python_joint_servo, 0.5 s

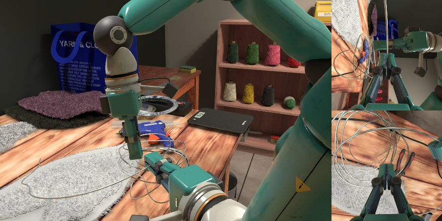R joints -16 49 76 -11 66 -152, 543 -48 157, -12 13 -98, 10 99 11, 0. L joints 12 47 125 -74 -70 -93, 506 34 182, 48 -88 0, 0 0 100, 0. Torso joints 523. Camera 504 452 446, -5 -93 -37, -100 6 -2
right.servo_j([-0.283, 0.858, 1.321, -0.196, 1.146, -2.646])
right.gripper.move(0.000)
left.servo_j([0.212, 0.827, 2.189, -1.296, -1.224, -1.617])
left.gripper.move(0.000)
torso.move(0.523)

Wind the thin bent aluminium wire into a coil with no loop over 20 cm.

right.servo_j([-0.253, 0.860, 1.305, -0.209, 1.153, -2.143])
left.servo_j([0.214, 0.828, 2.181, -1.312, -1.223, -1.604])
